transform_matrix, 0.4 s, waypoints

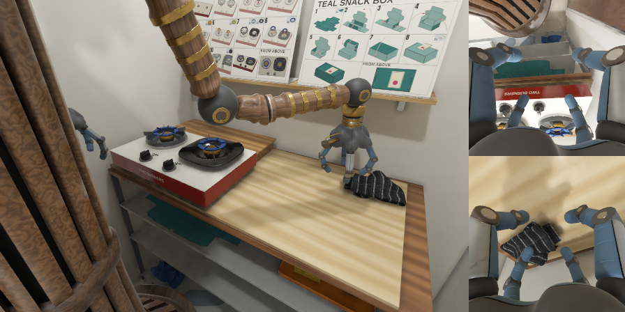R 394 -776 918, 8 -11 -99, 98 -19 10, 90, tips 0 -55 179, 55 0 179, 0 55 179, -55 0 179. L 269 138 983, 12 -7 -99, -22 97 -10, 120, tips 0 70 179, 69 0 179, 0 -69 179, -69 0 179. Base. Camera -374 -473 1362, 88 11 -47, 12 -99 -1
right matrix: 0.195 0.978 0.080 0.394 0.976 -0.186 -0.111 -0.776 -0.094 0.100 -0.991 0.918; gripper: 0.090; thumb: 0.000 -0.055 0.179; index: 0.055 0.000 0.179; middle: 0.000 0.055 0.179; ring: -0.055 0.000 0.179
left matrix: -0.968 -0.221 0.120 0.269 -0.230 0.970 -0.072 0.138 -0.100 -0.098 -0.990 0.983; gripper: 0.120; thumb: 0.000 0.070 0.179; index: 0.069 0.000 0.179; middle: 0.000 -0.069 0.179; ring: -0.069 0.000 0.179
base: 0.000 0.000 0.000

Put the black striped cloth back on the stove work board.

right matrix: 0.180 0.980 0.084 0.396 0.976 -0.167 -0.140 -0.888 -0.123 0.107 -0.987 0.882
left matrix: -0.968 -0.221 0.120 0.268 -0.230 0.970 -0.072 0.138 -0.100 -0.097 -0.990 0.983; middle: 0.000 -0.070 0.179; ring: -0.070 0.000 0.179
